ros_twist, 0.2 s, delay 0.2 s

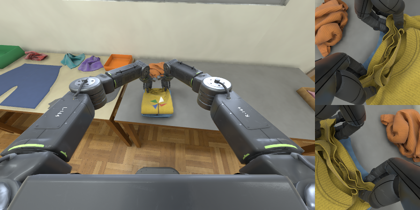R 647 -55 838, -35 -13 -93, 87 32 -38, 2, tips 15 35 103, 19 50 106, 3 49 105, -10 44 102, -24 45 92. L 631 66 840, -35 12 -93, -88 31 37, 5, tips 13 -33 103, 18 -50 105, 3 -50 105, -11 -44 102, -24 -46 92. Base. Head 0 54. Camera 125 1 1385, 58 0 -81, 0 -100 0

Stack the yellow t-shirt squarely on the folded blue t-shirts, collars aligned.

right_twist: {linear: {x: 0.017, y: 0.001, z: -0.003}, angular: {x: 0.14, y: -0.46, z: -0.03}}
right_gripper: {position: 0.013}
right_thumb: {thumb_x: -0.006, thumb_y: -0.046, thumb_z: 0.012}
right_index: {index_x: -0.001, index_y: 0.026, index_z: 0.007}
right_middle: {middle_x: -0.001, middle_y: 0.015, middle_z: 0.005}
right_ring: {ring_x: 0.000, ring_y: 0.014, ring_z: 0.000}
right_little: {little_x: 0.000, little_y: 0.010, little_z: 0.000}
left_twist: {linear: {x: 0.020, y: -0.001, z: -0.002}, angular: {x: -0.12, y: -0.47, z: 0.04}}
left_gripper: {position: 0.016}
left_thumb: {thumb_x: -0.004, thumb_y: 0.053, thumb_z: 0.011}
left_index: {index_x: 0.001, index_y: -0.035, index_z: 0.005}
left_middle: {middle_x: 0.004, middle_y: -0.017, middle_z: 0.006}
left_ring: {ring_x: 0.000, ring_y: -0.016, ring_z: 0.000}
left_little: {little_x: 0.000, little_y: -0.011, little_z: 0.000}
cmd_vel: {linear: {x: 0.000, y: 0.000}, angular: {z: 0.00}}
head: {pan: 0.00, tilt: 0.00}
